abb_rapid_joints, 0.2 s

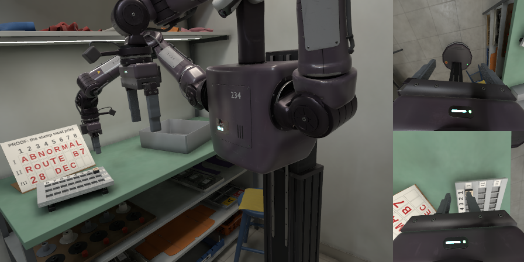R joints -16 132 -17 92 -50 39 -74, 406 -559 132, 0 0 -100, -1 100 0, 38. L joints 166 9 -124 105 -49 68 -172, 375 9 344, 0 0 -100, 0 -100 0, 110. Torso joints 667. Base. Camera 555 548 469, -48 -84 -27, -85 51 -8
T_ROB_R: MoveAbsJ [-16.1,132.0,-16.9,92.4,-50.1,38.6,-74.2], vmax, fine, tool0;
T_ROB_R: g_MoveTo 37.5;
T_ROB_L: MoveAbsJ [166.1,9.3,-124.3,104.7,-48.9,67.6,-172.2], vmax, fine, tool0;
T_ROB_L: g_MoveTo 110.0;
Set_torso [666.6];
Set_base [0.0,0.0,0.0];

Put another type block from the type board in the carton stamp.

T_ROB_R: MoveAbsJ [-12.5,132.5,-25.0,88.9,-48.9,42.1,-84.1], vmax, fine, tool0;
T_ROB_L: MoveAbsJ [166.0,9.2,-124.4,104.6,-48.9,67.6,-172.3], vmax, fine, tool0;
